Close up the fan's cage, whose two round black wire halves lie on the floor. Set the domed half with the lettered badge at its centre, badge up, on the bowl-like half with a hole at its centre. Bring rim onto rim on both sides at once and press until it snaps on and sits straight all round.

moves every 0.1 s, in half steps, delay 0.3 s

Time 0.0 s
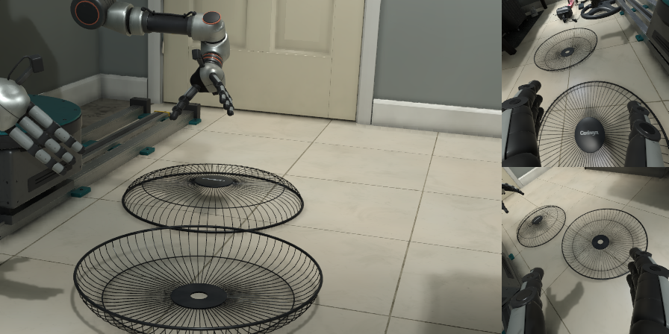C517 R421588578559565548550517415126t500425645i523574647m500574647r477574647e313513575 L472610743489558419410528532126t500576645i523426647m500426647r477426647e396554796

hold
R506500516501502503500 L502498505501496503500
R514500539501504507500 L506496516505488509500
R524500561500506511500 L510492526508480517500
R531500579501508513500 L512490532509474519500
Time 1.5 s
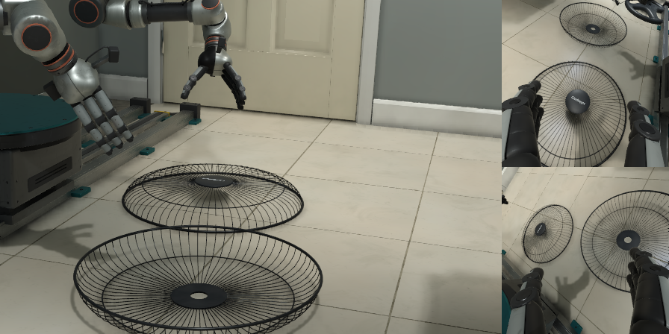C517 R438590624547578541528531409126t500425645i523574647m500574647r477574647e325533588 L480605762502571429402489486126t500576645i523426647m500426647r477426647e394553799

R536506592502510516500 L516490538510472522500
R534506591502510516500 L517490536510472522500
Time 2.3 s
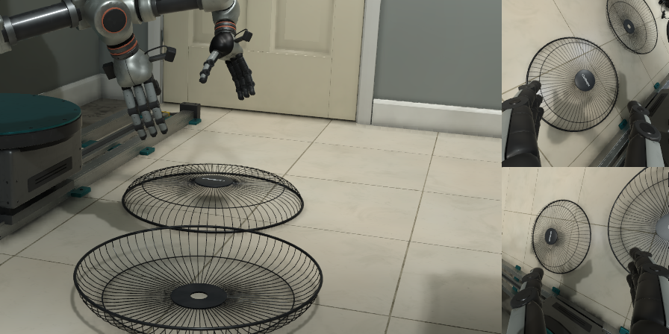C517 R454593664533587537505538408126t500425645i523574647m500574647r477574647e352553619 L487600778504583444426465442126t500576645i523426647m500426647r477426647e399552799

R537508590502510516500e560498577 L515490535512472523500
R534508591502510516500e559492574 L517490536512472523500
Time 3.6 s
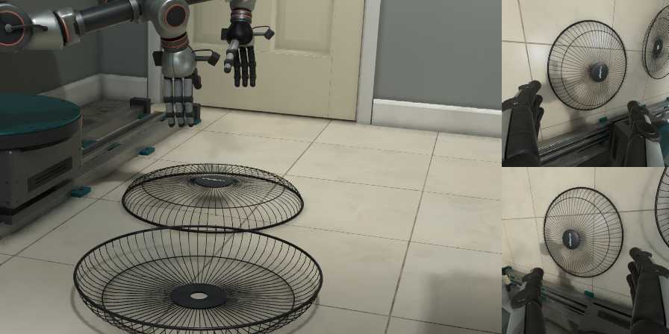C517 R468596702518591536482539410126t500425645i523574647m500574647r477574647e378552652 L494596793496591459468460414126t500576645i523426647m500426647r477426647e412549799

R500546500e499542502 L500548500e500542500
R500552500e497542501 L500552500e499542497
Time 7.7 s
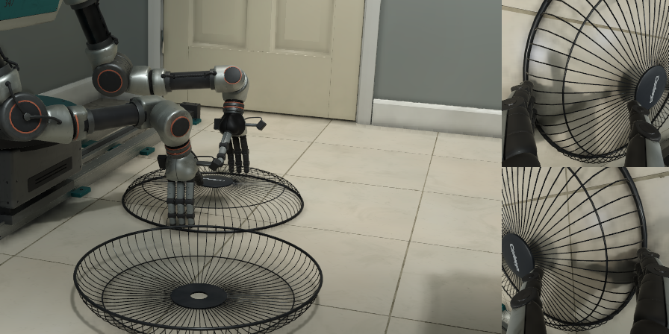C517 R470659710518592534481537409126t500425645i523584642m500584642r477584642e383597653 L491659784497592460469462413126t500576645i523416642m500416642r477416642e409599794

Ri500476510m500476510r500476511 L495504476i500524510m500524510r500524510
Ri500473511m500473511r500472512 Li500527511m500527511r500527511
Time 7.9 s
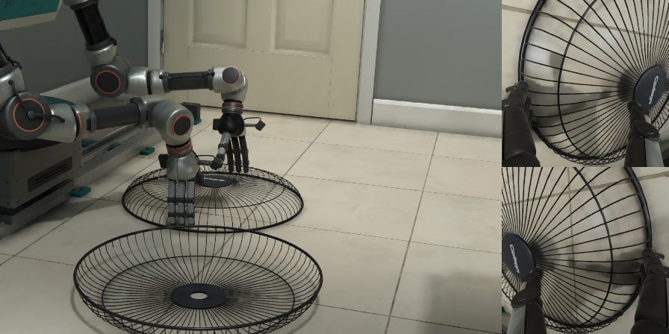C517 R470659712517593533481536409126t500424645i523588640m500588640r477588639e385597653 L490658783497592461469463413126t500576645i523412640m500412640r477412639e408600793

R504496526i500471511m500470511r500470512 Li500529512m500530512r500530512
Ri500469511m500468511r500468512 Li500532512m500532512r500533512
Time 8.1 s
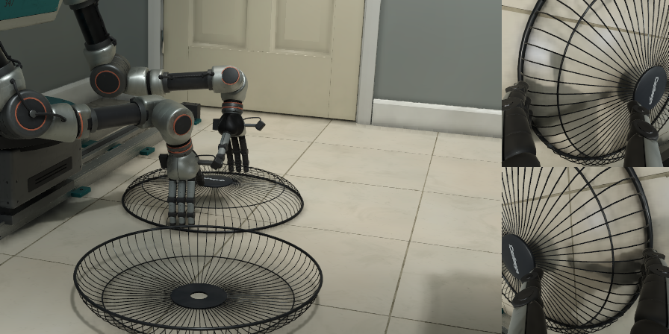C517 R470659712517593532480535409126t500424645i523588640m500588640r477588639e386596653 L490658783498592462469463412126t500576645i523412640m500412640r477412640e407600792

Ri500467511m500466511r500465512 Li500534512m500534512r500535512
Ri500465511m500465512r500463512 L492504473i500535511m500536512r500536512
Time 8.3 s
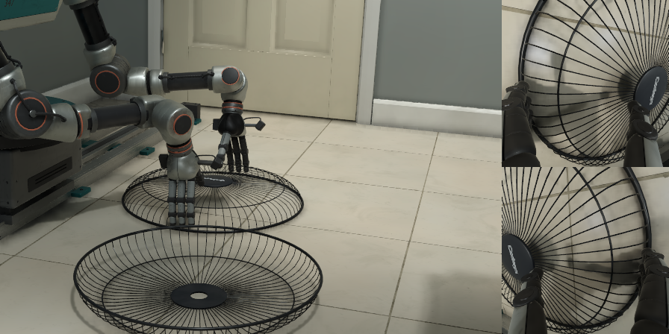C517 R470660711517593532480535408126t500424645i523586641m500586641r477587641e386596653 L490658783498593462469464412126t500576645i523414641m500413640r477413640e407600792

R504492530i500464511m500463511r500462511 L493500471i500537511m500537512r500538512
R504486530i500463511m500462511r500460511 L493496471i500538511m500539511r500540512
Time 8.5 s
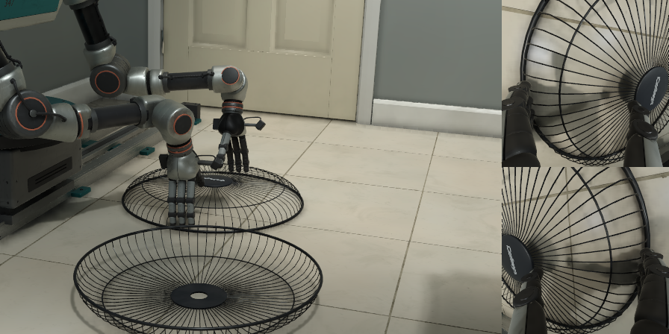C517 R470660711517594531480534408126t500424645i523584641m500585641r477585641e386596653 L491658783498593463469464412126t500576645i523415642m500415642r477415641e407600792

R504472530i500462511m500461511r500460511 L492484473i500539511m500540511r500541511
R504454530i500461510m500460510r500459510 L492470473i500539510m500540510r500541510
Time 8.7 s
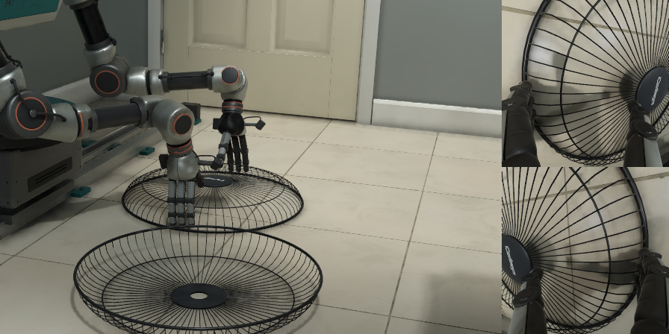C517 R470660711517594531480534408126t500424645i523583642m500583642r477584642e386596653 L490658784498593463469465412126t500576645i523417642m500417642r477416642e407600793

R503436532i500461510m500460510r500459510 L495454472i500539509m500540509r500541509
R505426533i500461509m500460509r500459509 L494444473i500539509m500540509r500541509
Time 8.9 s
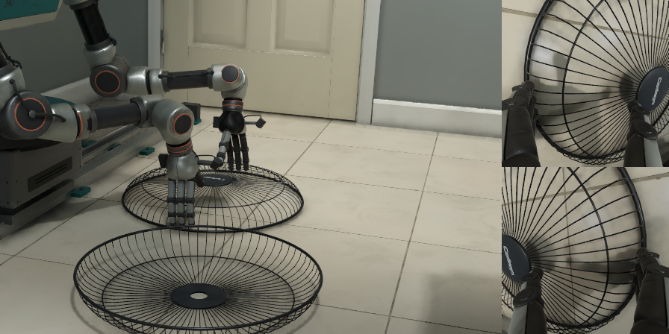C517 R470659710517594531480534408126t500424645i523581643m500581643r477581643e386596652 L491657784498593464469465412126t500576645i523420644m500419644r477419644e407600793

R505428533m500460509r500459509e507498499 L493444471i500539508m500540508r500541508e504496515
R505442535i500462508m500461508r500459508e507498499 L492458468m500540508r500541508e502494525
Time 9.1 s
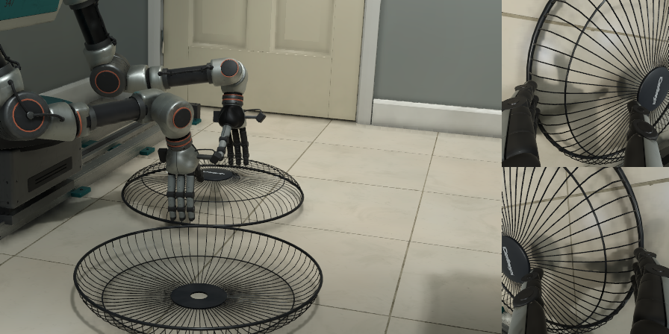C517 R470652709517594531480534408126t500424645i523578645m500578645r477578645e385597651 L491650785499593464469466411126t500576645i523422645m500422645r477422645e407599793

R504466537m500461508 L492480468i500538507r500541508
Ri500463507r500459507 Li500538507m500539507
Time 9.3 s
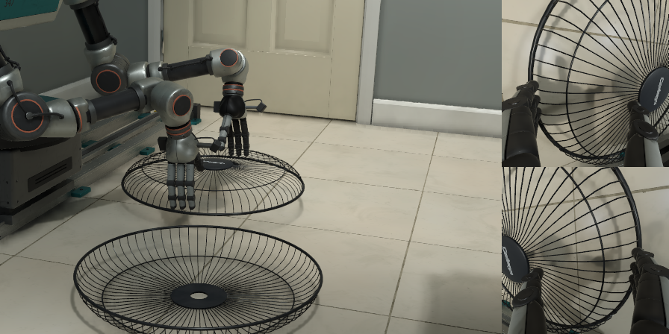C517 R470647709517594531480534408126t500424645i523576646m500576646r477577645e385597651 L491645786499593464469466411126t500576645i523424646m500424646r477423645e407599794

R506490537i500463507m500461507 Lm500539507
Rr500459507 Lm500539507r500541507
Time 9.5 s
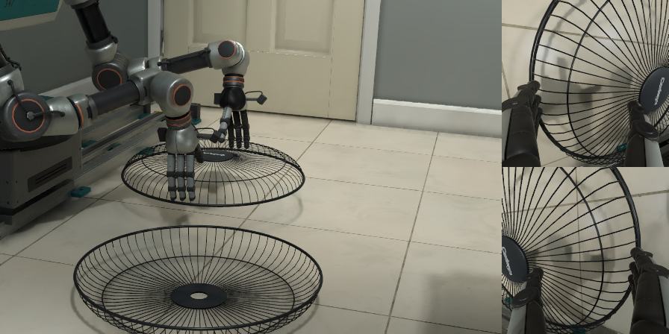C517 R470642709517594531480534408126t500424645i523575646m500575646r477576646e386597649 L491640786499594465469466411126t500576645i523425646m500425646r477424646e407598798

R505488533i500463507m500461507 L491506461
R505480518 L492498448e498500499
R506474496r500459507 L492490429i500538507m500539507e499498508
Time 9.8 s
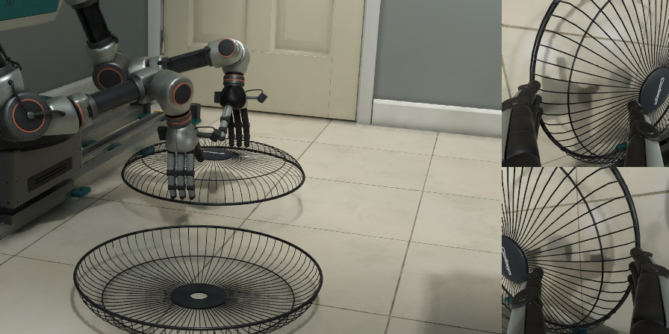C517 R470642708517594530480533408126t500424645i523575646m500575646r477575646e386596649 L491640786499594465469466411126t500576645i523426646m500425646r477425646e408598799

R506472476 L492488407r500541507e501498507
R506476457i500463506 L494490388e507496505
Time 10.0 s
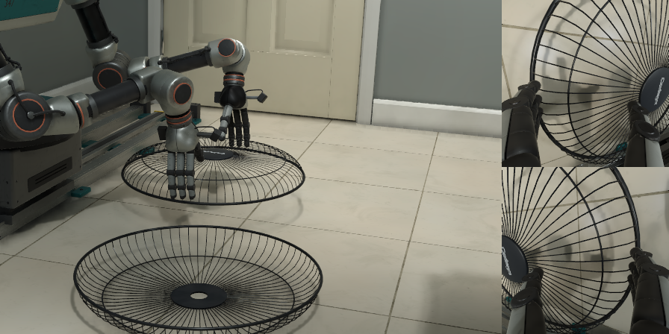C517 R470642708517594530480533408126t500424645i523574647m500575646r477575646e386596649 L491639786499594465469466411126t500576645i523426646m500425646r477425646e408598798

R506482441r500459506 L492496372m500539506e509502484
R507488433r500459506 L491504361i500536506
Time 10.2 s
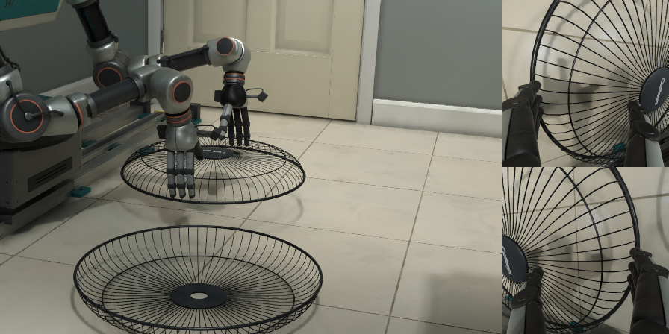C517 R470640704517594530480534408126t500424645i523574647m500574647r477575646e386597646 L491638782499594465469466411126t500576645i523426647m500426647r477426646e408597801

R507492429i500465506m500462506 L491506356m500538506
R508494427m500463506 L491504354
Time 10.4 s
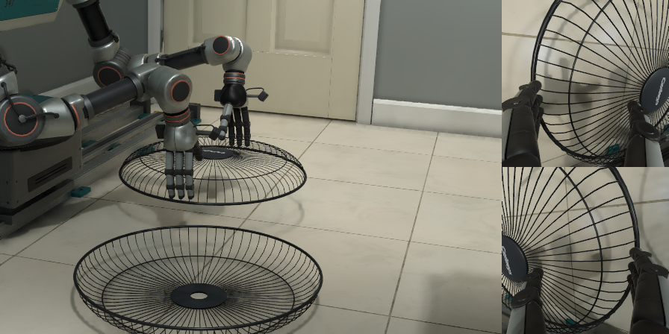C517 R470638693517594531480534408126t500424645i523573647m500573647r477574647e384597637 L492636771499594465469466411126t500576645i523427647m500427647r477426647e409596802

R507494429r500461506e484492443 L490504354i500535506m500537506
R507494429i500466506e486490442 L490504354r500539506
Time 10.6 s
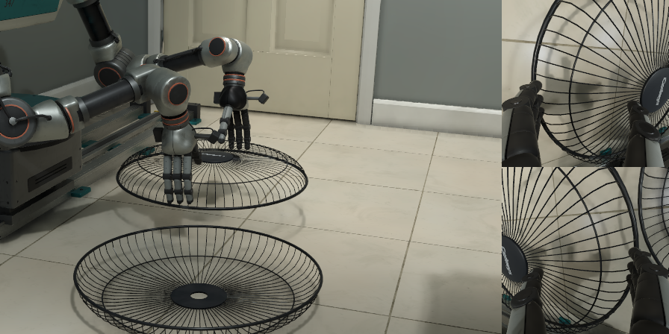C517 R470637684517594531479534408126t500424645i523572647m500573647r477573647e383597634 L492636763498594465469466411126t500576645i523427647m500427647r477427647e410597799

R510494428m500464506 L491502354i500534506
R509496430i500467506 L491502354m500536506
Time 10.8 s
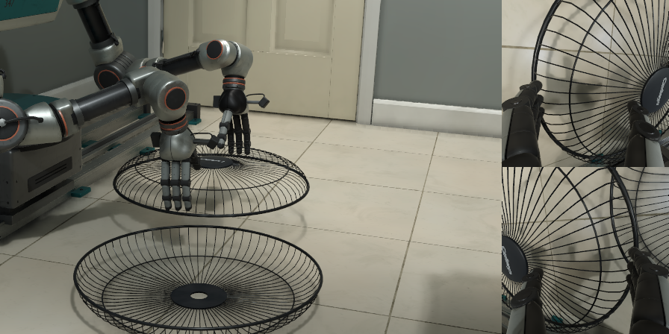C517 R470637669517594531479534408126t500424645i523572647m500573647r477573647e380596623 L492636748498594465469466411126t500576645i523428647m500427647r477427647e413599789

R507496429 L490500354r500538506
R507496429m500465506r500462506 L490500354i500533506
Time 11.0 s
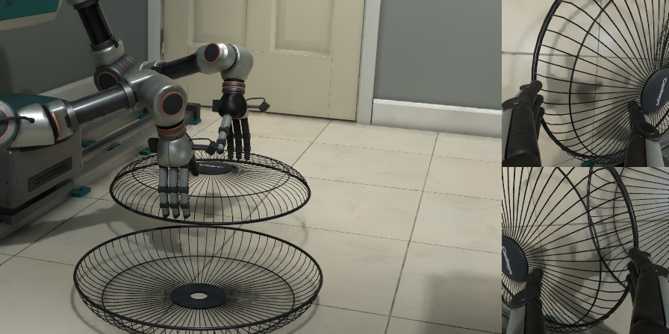C517 R470637657517594531479534408126t500424645i523572647m500573647r477573647e378594616 L492636736498594465469466411126t500576645i523428647m500427647r477427647e415599782

R509496430i500468506 L490500354m500535506
R509498430 L489500355e514486423
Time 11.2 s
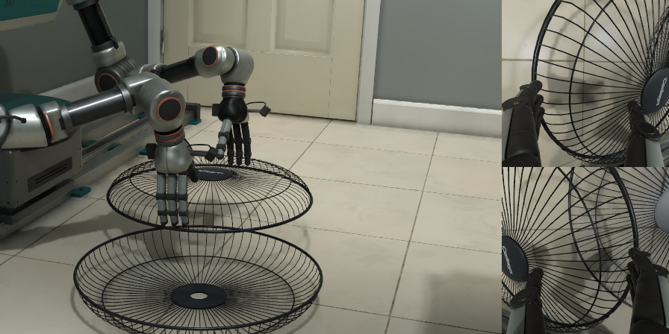C517 R470637646517594531479534408126t500424645i523572647m500573647r477573647e377592610 L492636724498594465469466411126t500576645i523427647m500427647r477427647e416599774

R509498430513494495500 L489498355i500532506e515482426
R510498428i500469506m500466506 L489498355r500537506e515480421
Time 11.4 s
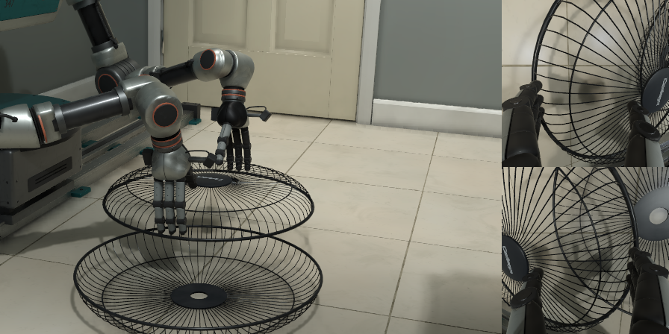C517 R470637637517594531479534408126t500424645i523572647m500573647r477573647e376591607 L492636715498594465469466411126t500576645i523427647m500427647r477427647e417599770

R510498428r500463506 L489496355m500534506e514478419
R511498430 L489496355e514472417
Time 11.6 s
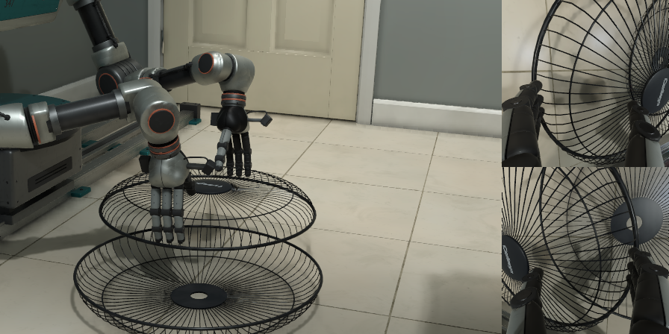C517 R470637625517594531479534408126t500424645i523572647m500573647r477573647e375589602 L493637703498594465469466411126t500576645i523427647m500427647r477427647e420597763

R511498429i500470506 L487496355i500531506e514466417
R511500430m500467506 L486494357e514460419
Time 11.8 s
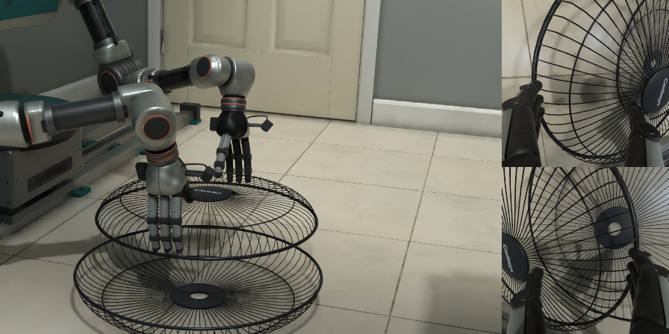C517 R470637613517594531480534408126t500424645i523573647m500573647r477573647e375585597 L493637691498593465469466411126t500576645i523427647m500427647r477427647e422595755

R510500441r500464507 L487492365m500533506r500536506e523458436
R512500453 L487492381i500530506e525458448
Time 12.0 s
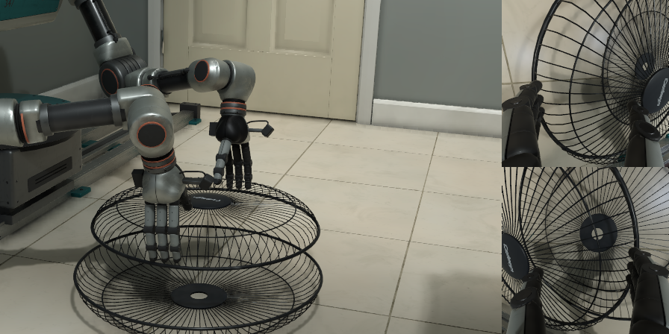C517 R471637598517594531480534408126t500424645i523573647m500573647r477573647e376581591 L493637677498593465469466411126t500576645i523427647m500427647r477427647e425590743

R513500471i500471506 L486494398e516464453
R514500489m500468505r500465506 L487492416e512472464
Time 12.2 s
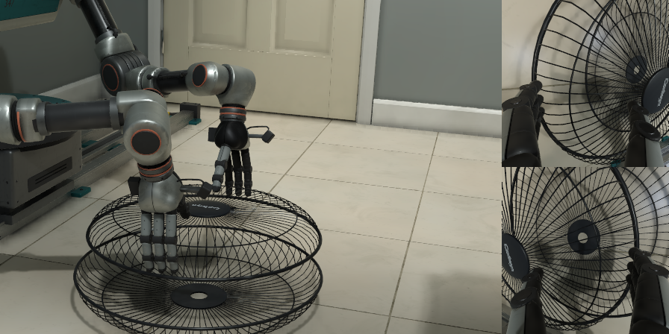C517 R471636589517594531480534408126t500424645i523573647m500573647r477573647e377579590 L493637668498593465469466411126t500576645i523427647m500427647r477427647e427587739

R514502513 L487492440i500529506m500532506r500535506e504486480
L485492459
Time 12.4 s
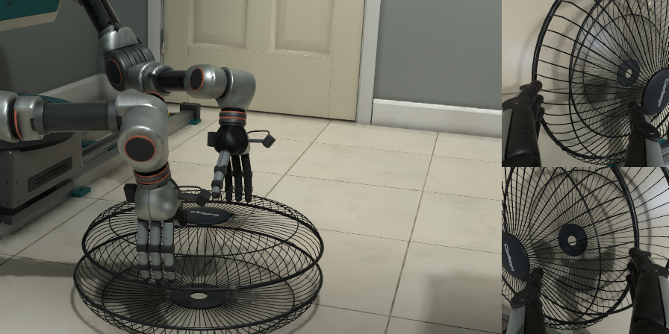C517 R470636580516594531480534408126t500424645i523573647m500573647r477573647e379576587 L493637658498594465469466411126t500576645i523427647m500427647r477427647e430583735

Rr500465506
R512502538i500472506m500469506
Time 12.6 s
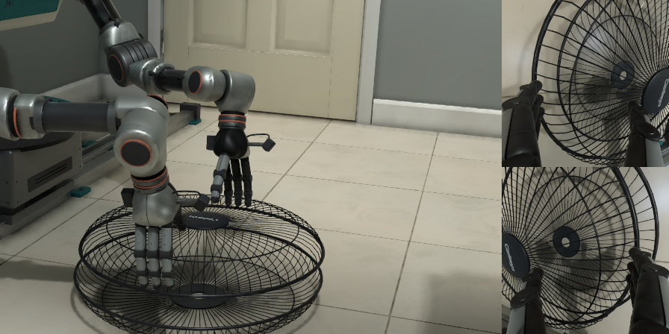C517 R470636574517594531480534408126t500424645i523573647m500573647r477573647e381574586 L493637653498594465469466411126t500576645i523427647m500427647r477427647e432580731

R512504532r500466506 L484494461i500528506m500531506
R510512517515496496500 L483498444488502503500e506482481
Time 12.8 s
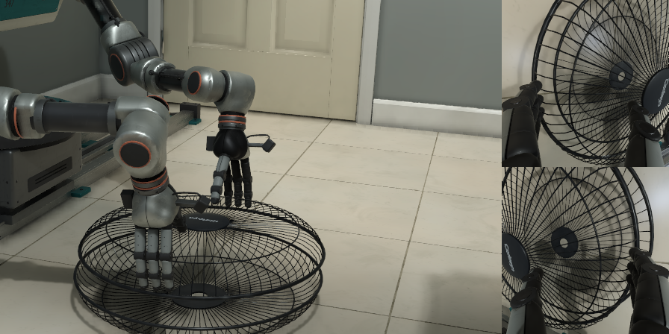C517 R471636574517594531480534408126t500424645i523573647m500573647r477573647e381574586 L493637652498593464469466411126t500576645i523427647m500427647r477427647e433579731

R509518504m500470506 L482504431r500534506e514470473
R508526501 L483512429488502503500i500527506e514466467
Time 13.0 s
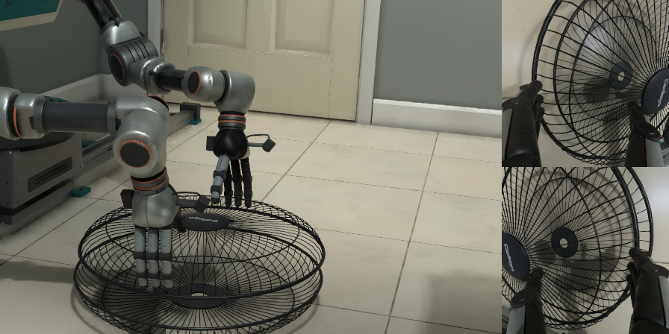C517 R470636573517594531480534408126t500424645i523573647m500573647r477573647e381574586 L493637652498593464469465411126t500576645i523427647m500427647r477427647e432579731

R510528507513496495500i500473506m500470507 L483514434e511468465
R511526520 L484512447488502503500m500530506e506478476
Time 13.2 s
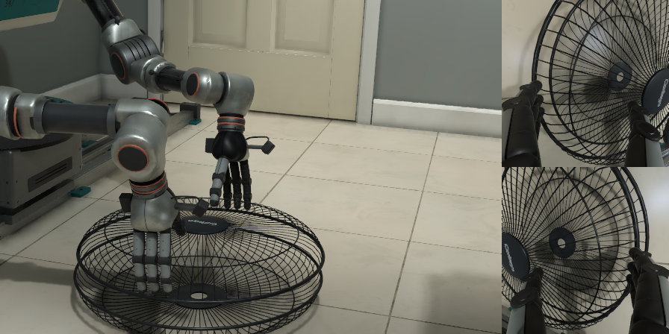C517 R470638569516593532480535408126t500424645i523573647m500573647r477573647e383572586 L493639648498594465469466411126t500576645i523427647m500427647r477427647e435576729

R514520532m500470507r500466506 L484508461r500534506e503488488
R514518537r500466506 L484506467i500526506e501494492
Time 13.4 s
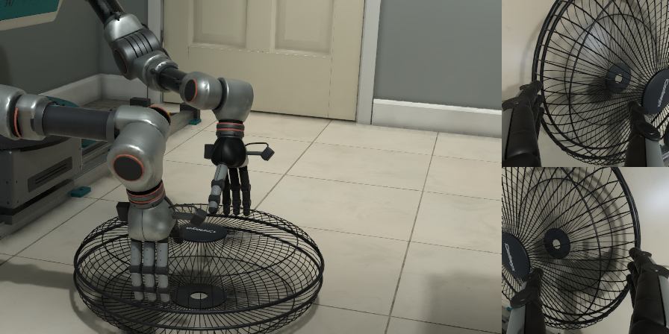C517 R469640567516593532480535409126t500424645i523573647m500573647r477573647e384571586 L493641645498594465469466411126t500576645i523427647m500427647r477427647e435574727

R513516536 L486504468e499494493
R513514534 L486504468m500529506r500533506
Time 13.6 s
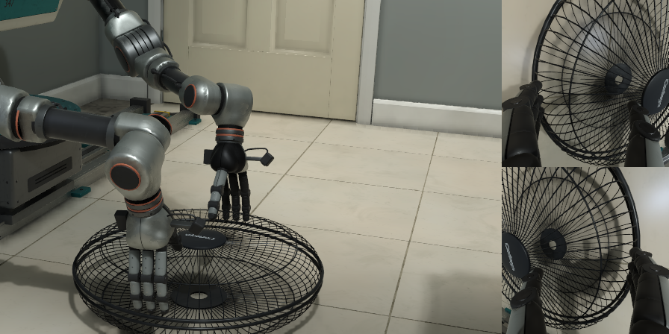C517 R469643565517593533480536409126t500424645i523574647m500574647r477574647e386571586 L492643644498594466469467411126t500576645i523427647m500427647r477427647e437571725

R512516533r500467506 L487504470i500525506
R512520533m500471506 L486508468
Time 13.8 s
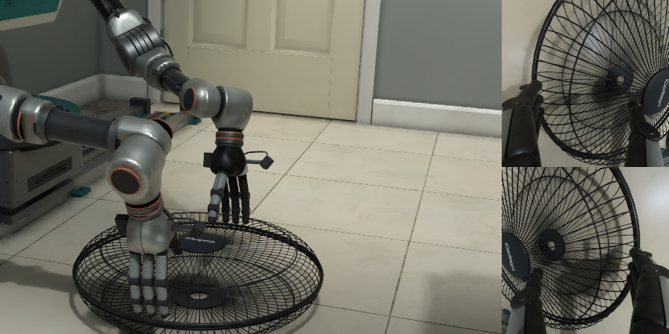C517 R469644565517593533480535409126t500425645i523574647m500574647r477574647e386571587 L492644644498594466469467411126t500576645i523427647m500427647r477427647e437571725

R512522533i500475506m500472506 L486510468
Rm500473506r500470506
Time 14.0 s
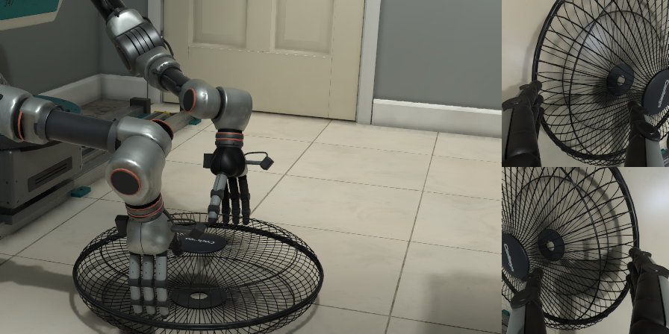C517 R470645565517593532480535408126t500425645i523572647m500572647r477572647e387571587 L493645644498594466469467411126t500576645i523427647m500427647r477427647e438571725

Ri500477505 L485510469i500524506m500528506
R511520535i500478505m500475505r500471505
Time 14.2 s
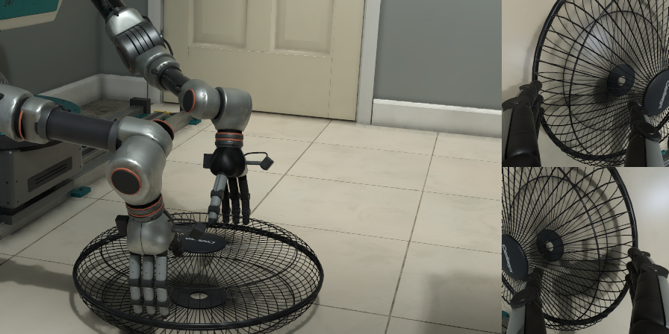C517 R470645565516594531479534408126t500424645i523571648m500571648r477571647e387571587 L493645644499594467470468410126t500576645i523427647m500427647r477427647e438570724

Rm500476505r500472506 Li500523506r500532506
R511516535i500479505 L486506468
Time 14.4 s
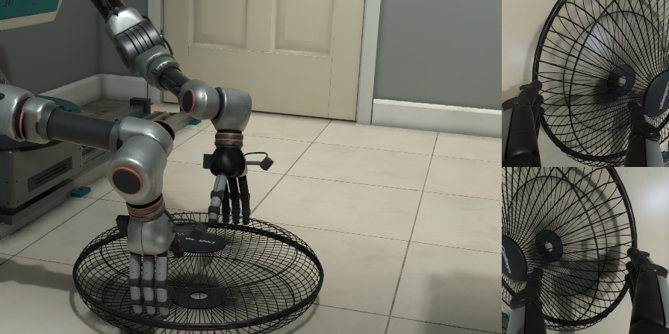C517 R470645565516594530479533408126t500424645i523571648m500571648r477571647e387571587 L493645644499594467470468410126t500576645i523427647m500427647r477427647e438570724

R510508537i500480505m500477505r500473506 L484496467
R512498538i500480505m500477505r500473506 L484488467i500523506m500527507r500532507
R510494537i500480505m500477505r500473506 L484484467i500523506
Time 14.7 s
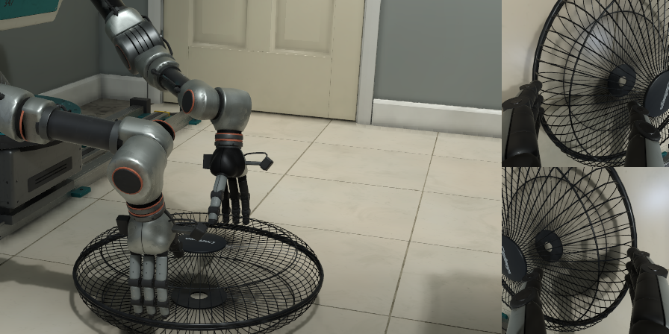C517 R470645565516594530479533408126t500424645i523571648m500571648r477571647e387571587 L493645644499595467470469410126t500576645i523427647m500427647r477427647e437570724

R512492533m500476506 L487484466i500523506
Lm500528507
